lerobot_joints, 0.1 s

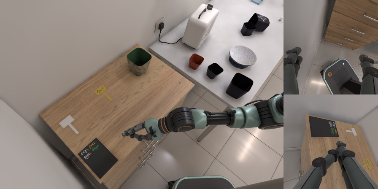R joints -11 9 103 10 -41 46, 536 -271 956, 77 4 -63, 47 -71 52, 0, tips 0 18 143, 12 22 158, -12 22 158. L joints -36 17 107 57 -45 40, 304 194 869, 44 -52 -73, -57 -79 22, 126, tips 0 75 145, 12 -74 147, -12 -74 147. Torso joints 891. Camera 552 -9 1717, -8 -52 -85, -100 4 6
{"right_j1.pos": -11.2, "right_j2.pos": 8.9, "right_j3.pos": 103.1, "right_j4.pos": 10.1, "right_j5.pos": -41.1, "right_j6.pos": 45.9, "right_grip.pos": 0, "right_thumb_x.pos": 0.0, "right_thumb_y.pos": 18.1, "right_thumb_z.pos": 142.5, "right_index_x.pos": 11.5, "right_index_y.pos": 21.8, "right_index_z.pos": 157.7, "right_middle_x.pos": -11.5, "right_middle_y.pos": 21.8, "right_middle_z.pos": 157.7, "left_j1.pos": -36.2, "left_j2.pos": 17.4, "left_j3.pos": 106.8, "left_j4.pos": 57.3, "left_j5.pos": -44.7, "left_j6.pos": 40.3, "left_grip.pos": 100, "left_thumb_x.pos": 0.0, "left_thumb_y.pos": 75.2, "left_thumb_z.pos": 145.4, "left_index_x.pos": 11.5, "left_index_y.pos": -74.1, "left_index_z.pos": 146.5, "left_middle_x.pos": -11.5, "left_middle_y.pos": -74.1, "left_middle_z.pos": 146.5, "t1.pos": 891.3}

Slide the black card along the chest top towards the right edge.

{"right_j1.pos": -5.6, "right_j2.pos": 8.0, "right_j3.pos": 95.3, "right_j4.pos": 17.1, "right_j5.pos": -40.2, "right_j6.pos": 30.7, "right_grip.pos": 0, "right_thumb_x.pos": 0.0, "right_thumb_y.pos": 34.7, "right_thumb_z.pos": 126.0, "right_index_x.pos": 11.5, "right_index_y.pos": 13.9, "right_index_z.pos": 156.7, "right_middle_x.pos": -11.5, "right_middle_y.pos": 13.9, "right_middle_z.pos": 156.7, "left_j1.pos": -36.2, "left_j2.pos": 17.4, "left_j3.pos": 106.8, "left_j4.pos": 57.3, "left_j5.pos": -44.7, "left_j6.pos": 40.2, "left_grip.pos": 100, "left_thumb_x.pos": 0.0, "left_thumb_y.pos": 75.2, "left_thumb_z.pos": 145.4, "left_index_x.pos": 11.5, "left_index_y.pos": -74.1, "left_index_z.pos": 146.5, "left_middle_x.pos": -11.5, "left_middle_y.pos": -74.1, "left_middle_z.pos": 146.5, "t1.pos": 891.3}
